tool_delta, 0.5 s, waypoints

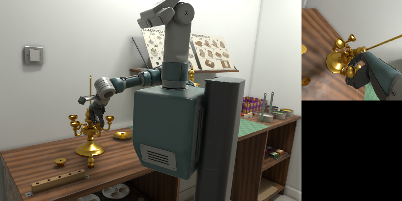R -230 356 1112, 16 97 19, -64 -5 77, 37, tips 14 19 124, 24 69 125, 6 73 125, -10 43 56, -22 42 51. Base. Camera 534, 1 21 98, 100 -5 0

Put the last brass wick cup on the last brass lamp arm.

R499500500500500500508t500496500i500505500m500504500r500500500l500500500 B500500500
